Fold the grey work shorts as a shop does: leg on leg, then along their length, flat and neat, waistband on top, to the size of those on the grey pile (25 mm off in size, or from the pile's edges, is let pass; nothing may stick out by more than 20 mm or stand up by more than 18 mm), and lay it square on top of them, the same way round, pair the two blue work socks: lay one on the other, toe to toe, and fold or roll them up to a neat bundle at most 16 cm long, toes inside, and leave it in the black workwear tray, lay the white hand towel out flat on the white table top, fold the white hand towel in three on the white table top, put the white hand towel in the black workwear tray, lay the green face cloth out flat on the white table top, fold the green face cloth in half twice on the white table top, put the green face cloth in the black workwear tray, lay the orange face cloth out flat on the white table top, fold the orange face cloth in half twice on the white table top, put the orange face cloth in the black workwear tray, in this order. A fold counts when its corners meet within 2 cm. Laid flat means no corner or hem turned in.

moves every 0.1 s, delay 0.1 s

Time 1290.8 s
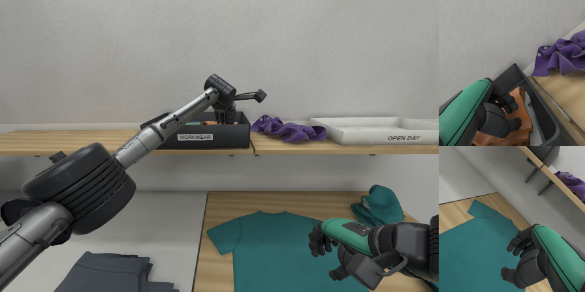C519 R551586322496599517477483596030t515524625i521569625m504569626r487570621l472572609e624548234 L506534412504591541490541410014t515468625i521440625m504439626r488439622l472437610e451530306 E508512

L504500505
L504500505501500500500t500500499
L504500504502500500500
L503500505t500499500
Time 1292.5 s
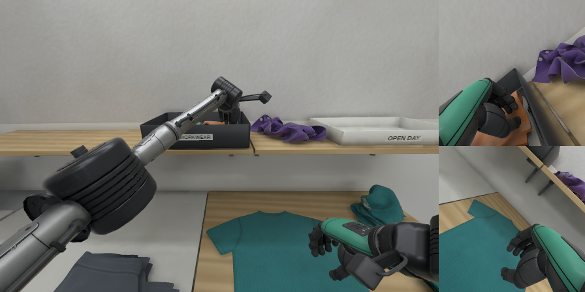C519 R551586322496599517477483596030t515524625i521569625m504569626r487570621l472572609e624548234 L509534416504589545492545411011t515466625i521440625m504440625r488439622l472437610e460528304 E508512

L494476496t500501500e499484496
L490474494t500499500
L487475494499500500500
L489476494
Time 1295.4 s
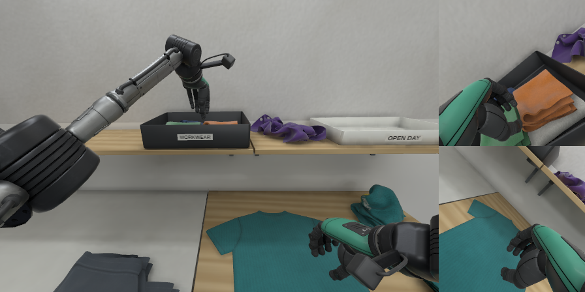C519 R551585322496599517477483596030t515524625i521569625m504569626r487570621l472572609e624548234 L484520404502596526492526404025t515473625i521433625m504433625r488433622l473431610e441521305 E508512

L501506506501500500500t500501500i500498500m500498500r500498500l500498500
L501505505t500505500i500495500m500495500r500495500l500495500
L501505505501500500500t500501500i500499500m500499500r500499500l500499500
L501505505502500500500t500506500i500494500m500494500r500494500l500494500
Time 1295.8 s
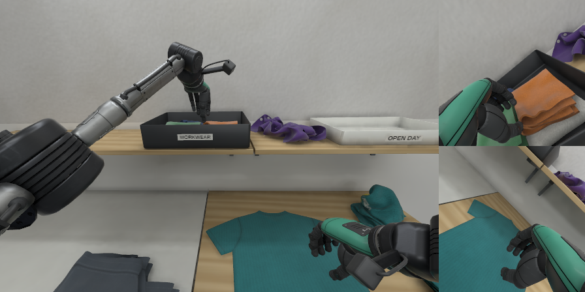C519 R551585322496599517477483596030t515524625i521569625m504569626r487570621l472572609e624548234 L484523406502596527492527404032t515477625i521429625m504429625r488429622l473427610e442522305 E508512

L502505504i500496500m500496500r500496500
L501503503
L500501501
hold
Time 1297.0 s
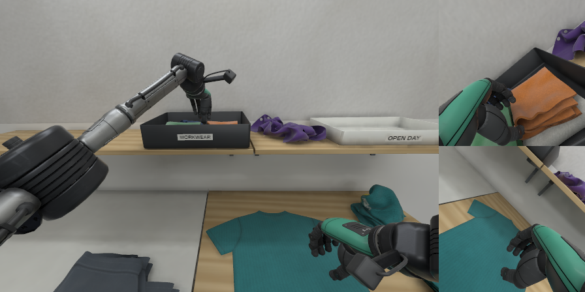C519 R551585322496599517477483596030t515524625i521569625m504569626r487570621l472572609e624548234 L485527409502596529492529405044t515482625i521424625m504424625r487423622l473421610e442524305 E508512

L500504502e500502500
L501505502
L500503504
L500501505
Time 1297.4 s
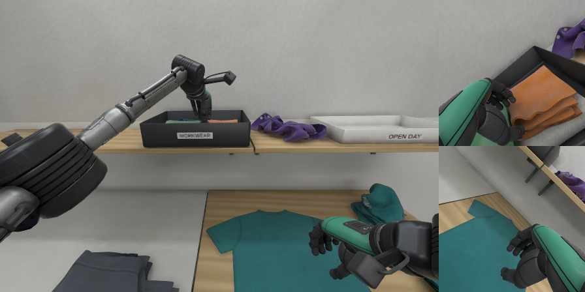C519 R551585321496599517477483596030t515524625i521569625m504569626r487570621l472572609e624547234 L485528410502596529492529405044t515483625i521424625m504424625r487423622l473421610e442524305 E508512

L500501505
L500501505
L500500505
L500499506
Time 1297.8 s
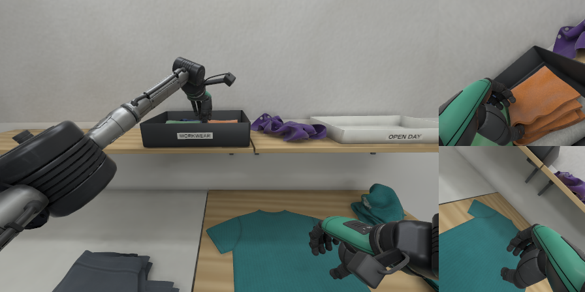C519 R551585321496599517477483596030t515524625i521569625m504569626r487570621l472572609e624547234 L485529412502596529492529405044t515483625i521424625m504424625r487423622l473421610e446523305 E508512

L501499506
L500499505
hold
L500499501
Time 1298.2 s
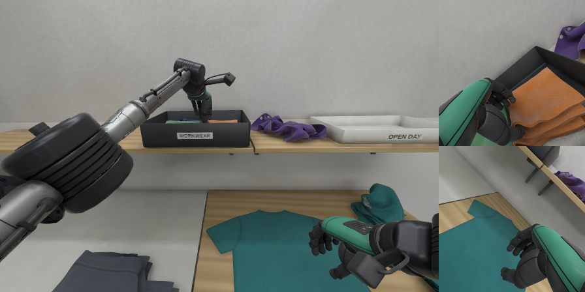C519 R551585321496599517477483596030t515524625i521569625m504569626r487570621l472572609e624547234 L485529415502596529492529405044t515483625i521424625m504424625r487423622l473421610e453520303 E508512

hold
hold
hold
L499500500501501500500
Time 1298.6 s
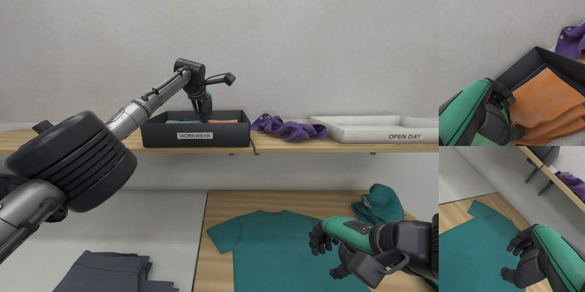C519 R551585321496599517477483596030t515524625i521569625m504569626r487570621l472572609e624547234 L485529415502596529492529405044t515483625i521424625m504424625r487423622l473421610e455520303 E508512

L497500501501502500500
L496500501501503499500
L497500500501504499500
L497500500501504500500
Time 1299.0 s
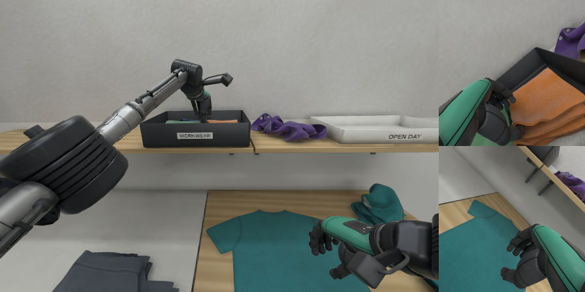C519 R551585321496599517477483596030t515524625i521569625m504569626r487570621l472572609e624547234 L484529415504595530489531405044t515483625i521424625m504424625r487423622l473421610e451521304 E508512

L497500501501504500500
L498499500501504500500
L497499500500504500500
L497499499500504499500
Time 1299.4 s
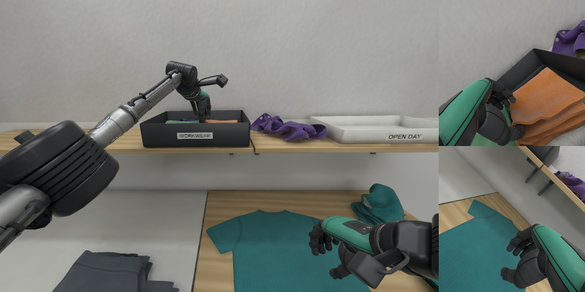C519 R551585321496599517477483596030t515524625i521569625m504569626r487570621l472572609e624547234 L483529416505595532483532407044t515483625i521424625m504424625r488423622l473421610e447523305 E508512

L497500499501504499500
L496500500501504500500
L496499500501504500500
hold
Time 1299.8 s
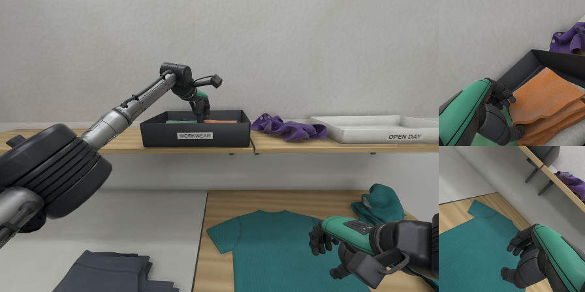C519 R551585321496599517477483596030t515524625i521569625m504569626r487570621l472572609e624547234 L482529415508594532478533408044t515483625i521424625m504424625r488423622l473421610e444524305 E508512

hold
hold
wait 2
L500500499
hold
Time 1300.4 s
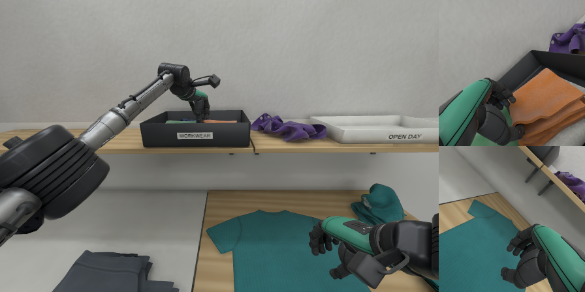C519 R551585321496599517477483596030t515524625i521569625m504569626r487570621l472572609e624547234 L481529415508594532477533409044t515483625i521424625m504424625r488423622l473421610e443524305 E508512

hold
L500500499499501500500t500497500i500502500m500502500r500502500
L500500497499501501500t500494499m500501500r500506500l500505500
L499500496t500490498i500504499m500502499l500507500
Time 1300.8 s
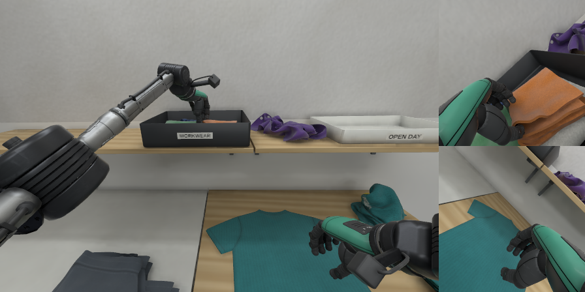C519 R551585321496599517477483596030t515524625i521569625m504569626r487570621l472572609e624547234 L481529415509595531476533408041t515481625i521425625m504425625r488424622l473421610e443524305 E508512

L498500497t500495500i500504500m500505500l500502500
L499500497t500497500i500504500r500504500l500503500
L499500497i500503501m500506501r500505500l500503500
L499500496t500497500i500504500m500505500r500505500
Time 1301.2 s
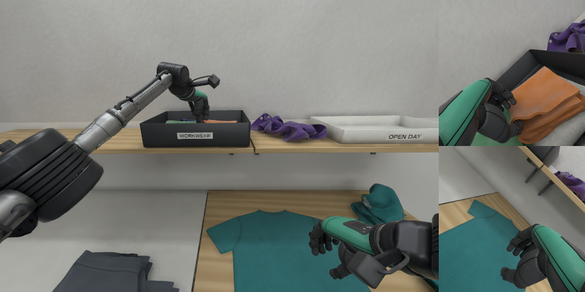C519 R551585321496599517477483596030t515524625i521569625m504569626r487570621l472572609e624547234 L481529414508595532476533409030t516475624i521429625m504429625r488431622l473426610e440526306 E508512

L499500496i500505500m500505500r500506500l500504500
L499500497t499497501i500506500m500506500r500505500l500505500
L499500497t499497500i500505500m500505500r500506500l500505500
L499500496t499496500i500505500m500506500l500506499
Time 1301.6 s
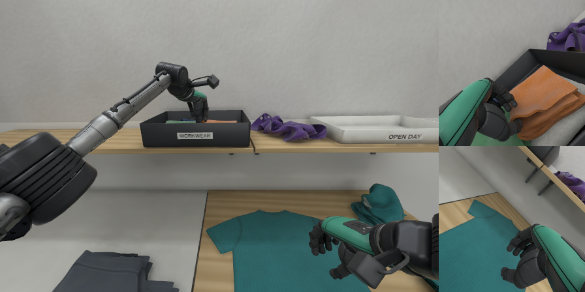C519 R551585321496599517477483596030t515524625i521569625m504569626r487570621l472572609e624547234 L481529412508595532476532409021t515472625i521435626m504436626r488437622l472432610e437527306 E508512

L499500496t500495500i500506500m500506500r500506500l500506499
L499501497t500496500i500505500m500506500r500506500l500506500
L499501497t500496500i500506500m500506500r500506500
Lt500495500i500506500m500506500r500506500l500505500
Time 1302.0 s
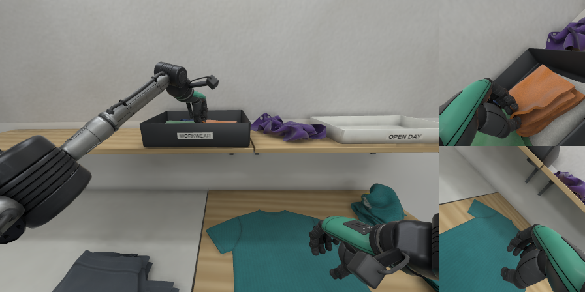C519 R551585321496599517477483596030t515524625i521569625m504569626r487570621l472572609e624547234 L480530411508595532476533409009t515467625i521442626m504443626r487444622l472439609e435528306 E508512

Lt500495500i500506500m500506500r500506500l500506500
Lt500495500i500506500m500507499r500506500l500506500
Lt500494500i500507499m500507499l500505500
Lt500492499i500507498l500506500
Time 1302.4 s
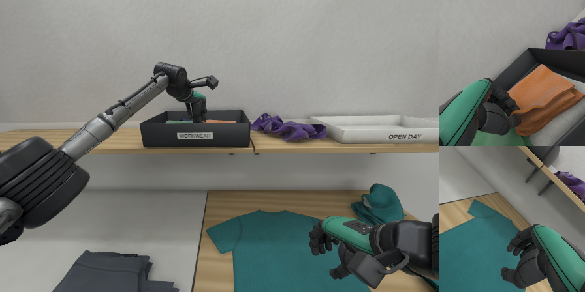C519 R551585321496599517477483596030t515524625i521569625m504569626r487570621l472572609e624547234 L480530411508595531476532408002t515464625i521446627m504448627r487451622l472446609e434528306 E508512

Lt500492498m500504498
Lt501485495i499509497m501506497
Lt501479493i498511496m501507496
Lt502478493
hold
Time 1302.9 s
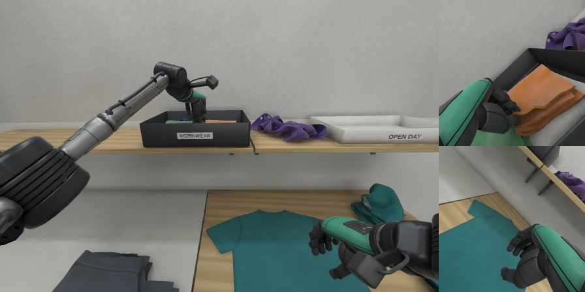C519 R551585321496599517477483596030t515524625i521569625m504569626r487570621l472572609e624547234 L480530411508595531476532408000t515464626i521449626m504450627r487453622l472451609e434528306 E508512

L500500499
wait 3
L500499500
L500498499
L500496498
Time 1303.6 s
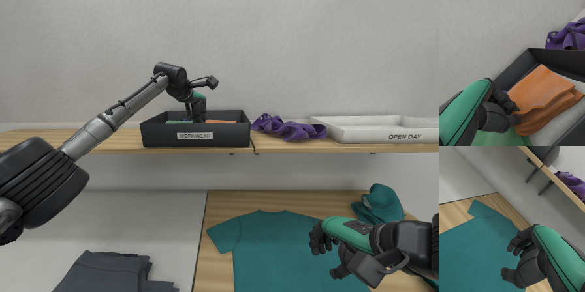C519 R551585321496599517477483596030t515524625i521569625m504569626r487570621l472572609e624547234 L480530411508595531476532408000t514464626i521448626m504450627r487453622l472451609e434528306 E508512

L499496498
L500497497500500499500
L500499496
L499500496
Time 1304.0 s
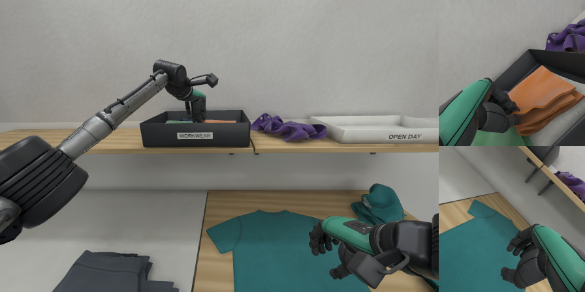C519 R551585321496599517477483596030t515524625i521569625m504569626r487570621l472572609e624547234 L480528410508595532476533409000t514464626i521448626m504450627r487453622l472451609e433528306 E508512

L500499496
L500499496
L500499496
L499499497
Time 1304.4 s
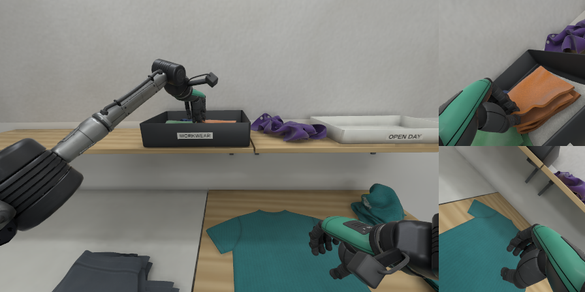C519 R551585321496599517477483596030t515524625i521569625m504569626r487570621l472572609e624547234 L480528408509594532476533409000t514464626i521448626m504450627r487453622l472451609e431529305 E508512

hold
L500500499
hold
hold
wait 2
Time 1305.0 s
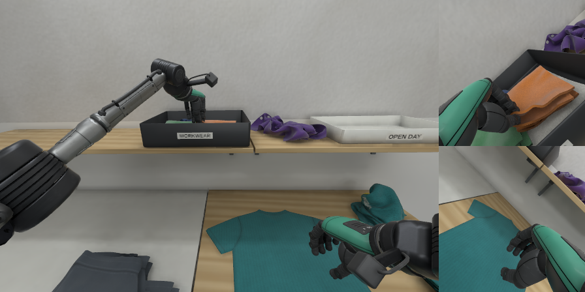C519 R551585321496599517477483596030t515524625i521569625m504569626r487570621l472572609e624547234 L480528407509595531476533408000t514464626i521448626m504450627r487453622l472451609e430529305 E508512

L499500500
L498501500500499501500
L498502500
L498501499
L498501499
L497501499
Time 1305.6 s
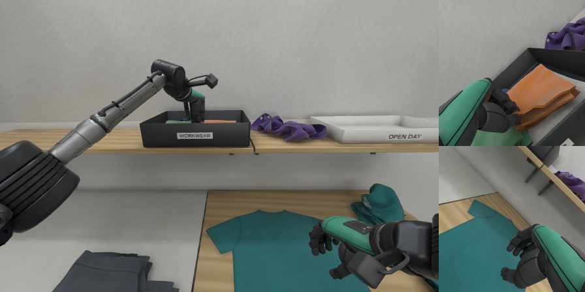C519 R551585321496599517477483596030t515524625i521569625m504569626r487570621l472572609e624547234 L479529407507595532477532408000t514464626i521448626m504450627r487453622l472451609e430530305 E508512

L497501500
hold
hold
hold
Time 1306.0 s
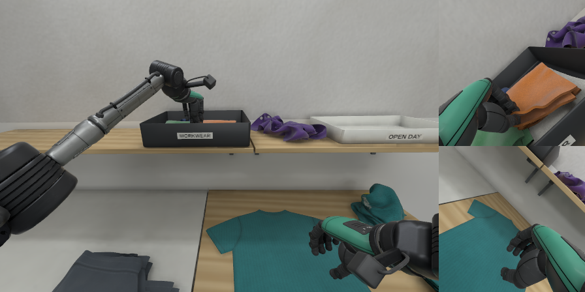C519 R551585321496599517477483596030t515524625i521569625m504569626r487570621l472572609e624547234 L478529407508595532477532408000t514464626i521448626m504450627r487453622l472451609e429530305 E508512

hold
L501500499
L502501499500501500500
L502501500
L502501500
L503500499
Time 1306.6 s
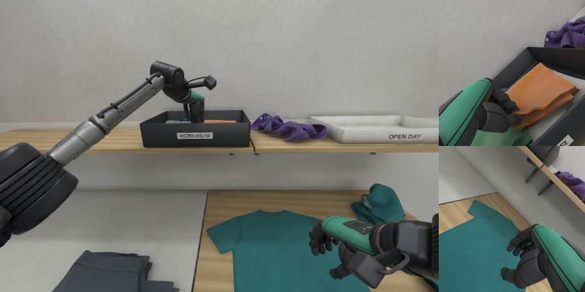C519 R551585321496599517477483596030t515524625i521569625m504569626r487570621l472572609e624547234 L479530407508595531476532408000t514464626i521448626m504450627r487453622l472451609e429530305 E508512

L504500499
L504500499
hold
hold
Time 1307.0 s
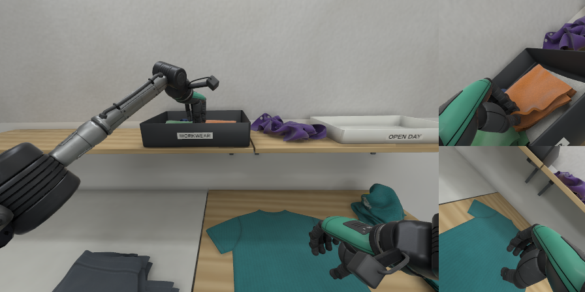C519 R551585321496599517477483596030t515524625i521569625m504569626r487570621l472572609e624547234 L481530407508595531476532408000t514464626i521448626m504450627r487453622l472451609e430530306 E508512

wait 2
L500501500
L501502500500500499500
L500503501
L500504501
L500503501
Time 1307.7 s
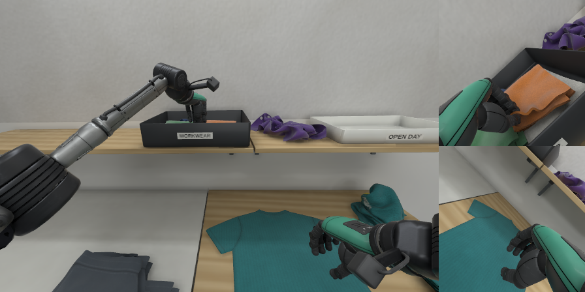C519 R551585321496599517477483596030t515524625i521569625m504569626r487570621l472572609e624547234 L481531407509595531476533408000t514464626i521448626m504450627r487453622l472451609e430531306 E508512

L502502500
L503501500
L504501500
L504500500
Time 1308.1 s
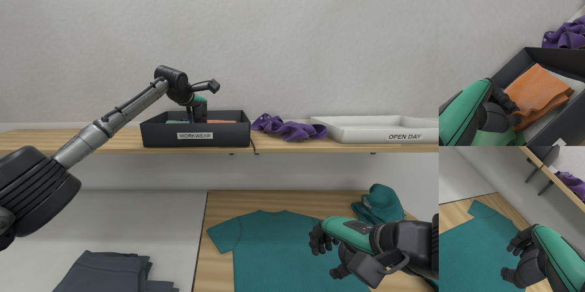C519 R551585321496599517477483596030t515524625i521569625m504569626r487570621l472572609e624547234 L481532407509595531476533408000t514464626i521448626m504450626r487453622l472451609e430532306 E508512

L504500500
L503500500
hold
L500500500
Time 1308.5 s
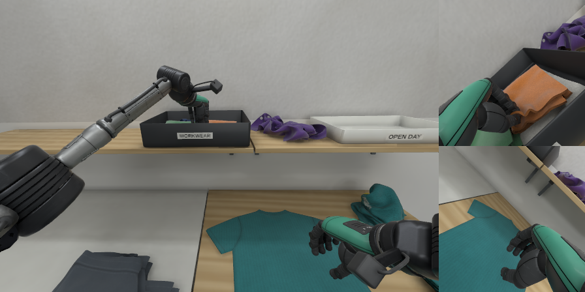C519 R551585321496599517477483596030t515524625i521569625m504569626r487570621l472572609e624547234 L483532408509595531476532408000t514464626i521448626m504450626r487453622l472451609e431531306 E508512

hold
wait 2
L500496500t503475490i499514494m501508496
L500492501t503474490i499515494
L501489501
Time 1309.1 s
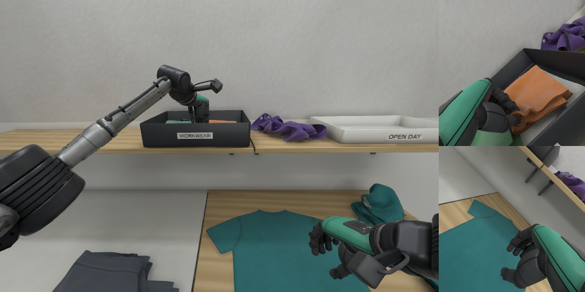C519 R551585321496599517477483596030t515524625i521569625m504569626r487570621l472572609e624547234 L483531408509595531476533408000t515463626i521447626m504450626r487453622l472451609e431531306 E508512

L500490500
L501491500500499500500
L502491501500498500500
L502492501500497500500
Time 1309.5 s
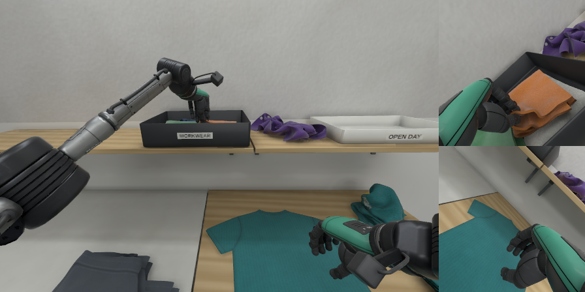C519 R551585321496599517477483596030t515524625i521569625m504569626r487570621l472572609e624547234 L483527408509595531477533408000t515463626i522448626m505450627r487453622l472451609e434528306 E508512

L502492501500497500500
L502492501500497501500
L502492500
L501495500501499500500
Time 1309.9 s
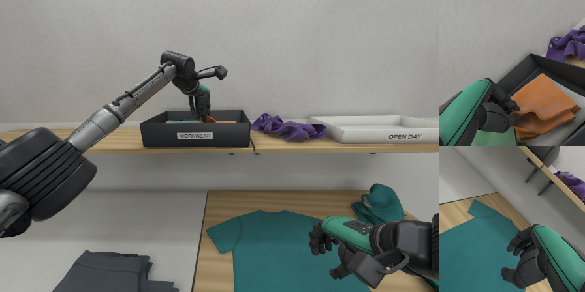C519 R551585321496599517477483596030t515524625i521569625m504569626r487570621l472572609e624547234 L484524409507595531481532407000t515463626i522448626m505450627r487453622l472451609e438525305 E508512

hold
L499500500
hold
hold
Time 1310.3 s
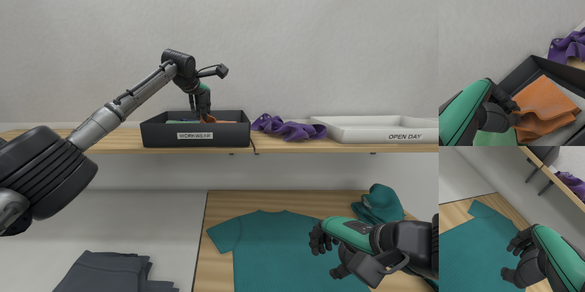C519 R551585321496599517477483596030t515524625i521569625m504569626r487570621l472572609e624547234 L484523409507594532482533407000t515463626i522448626m505450627r487453622l472451609e439525305 E508512

L499504499500502500500e494500500
L497508498499503500500
L496509497499504500500
L496511498500503500500
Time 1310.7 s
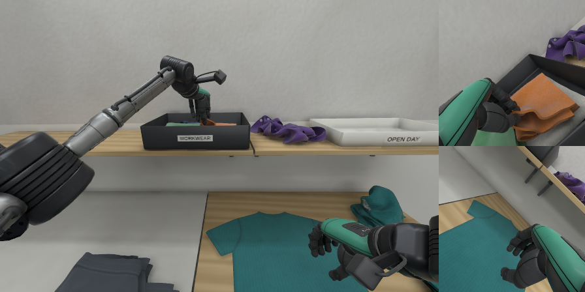C518 R551586322496599517477483596030t515524625i521569625m504569626r487570621l472572609e624548234 L484527409507595531479532408000t515463626i522448626m505450627r487453622l472451609e436526306 E508512

L497508499500502500500
L497506499
L498505498
L497505497
